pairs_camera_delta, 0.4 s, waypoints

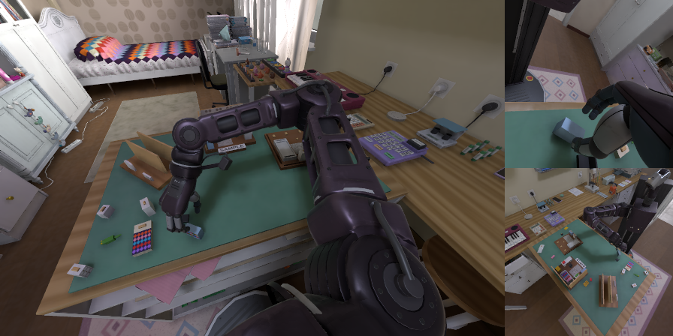R -148 121 404, 2 69 73, -42 66 -62, 34, tips 12 16 104, 20 63 105, 5 63 105, -8 34 55, -18 33 50. Base. Head -38 46. Camera 462, -1 -69 -73

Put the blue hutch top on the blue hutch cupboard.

position x=-7 y=+22 z=+14 rotation rx=-0.2 ry=-2.8 rz=-2.9 grip=+1 thumb thumb_x=+0 thumb_y=+0 thumb_z=+0 index index_x=+0 index_y=+0 index_z=+0 middle middle_x=+0 middle_y=+0 middle_z=+0 ring ring_x=+0 ring_y=+0 ring_z=-1 little little_x=+0 little_y=+0 little_z=+0 | base forward=+0 left=+0 turn_left=+0.0
